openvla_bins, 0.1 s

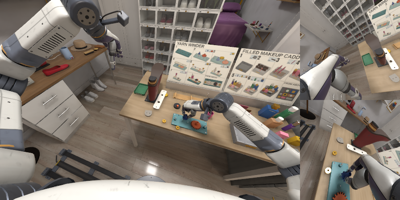R 222 94 617, 0 67 74, -71 -52 47, 3, tips 15 33 124, 16 56 126, 7 45 64, -10 42 56, -22 41 51. L -154 -183 467, 0 67 74, -7 74 -67, 96, tips 15 12 123, 21 -106 124, 4 -106 125, -13 -107 122, -28 -104 102. Base. Camera 610, 0 -67 -74

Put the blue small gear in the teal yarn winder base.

127 129 130 129 128 128 0 128 128 128 128 128 128 128 128 128 128 128 128 128 128 128 128 128 128 128 128 128 255 128 128 128 128 128 128 128 128 128 128 128 128 128 128 128 128 128 128
